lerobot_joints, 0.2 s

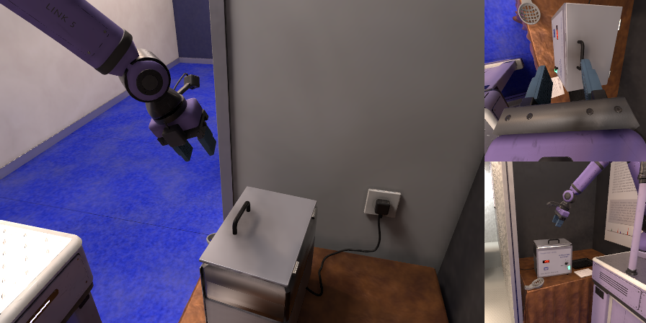R joints -74 21 -22 117 14 16 126, 582 411 429, 32 33 -89, 94 5 35, 46. Camera 844 -170 775, -24 82 -52, 96 27 -2
{"j1.pos": -73.6, "j2.pos": 21.3, "j3.pos": -22.1, "j4.pos": 117.4, "j5.pos": 14.2, "j6.pos": 16.2, "j7.pos": 125.8, "grip.pos": 49}

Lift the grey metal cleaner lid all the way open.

{"j1.pos": -84.0, "j2.pos": 27.2, "j3.pos": -34.4, "j4.pos": 114.3, "j5.pos": 8.3, "j6.pos": 20.3, "j7.pos": 136.6, "grip.pos": 49}
